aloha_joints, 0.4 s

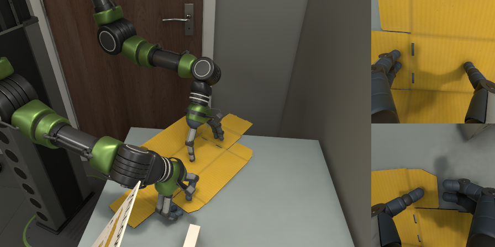R joints 1 10 74 50 -65 88, 595 -136 825, 25 10 -96, -27 -95 -17, 29, tips 0 -24 130, 12 23 130, -12 22 129. L joints -6 11 78 41 -85 71, 563 94 839, 25 -5 -97, -30 -95 -3, 115, tips 0 66 145, 12 -65 147, -12 -66 147. Torso joints 719. Base. Camera 818 -577 1476, -35 72 -61, 90 43 -1
[-0.105, 0.195, 1.356, 0.710, -1.484, 1.237, 0.91, 0.000, 0.066, 0.145, 0.012, -0.065, 0.147, -0.012, -0.066, 0.147, 0.009, 0.181, 1.289, 0.864, -1.136, 1.535, 0.23, 0.000, -0.024, 0.130, 0.012, 0.023, 0.130, -0.012, 0.022, 0.129, 0.719, 0.000, 0.000, 0.000]

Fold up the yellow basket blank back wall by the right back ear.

[-0.115, 0.194, 1.311, 0.680, -1.465, 1.206, 0.79, 0.000, 0.052, 0.149, 0.012, -0.066, 0.147, -0.012, -0.044, 0.150, 0.007, 0.183, 1.291, 0.864, -1.137, 1.542, 0.24, 0.000, -0.024, 0.130, 0.012, 0.024, 0.131, -0.012, 0.024, 0.131, 0.717, 0.000, 0.000, 0.000]
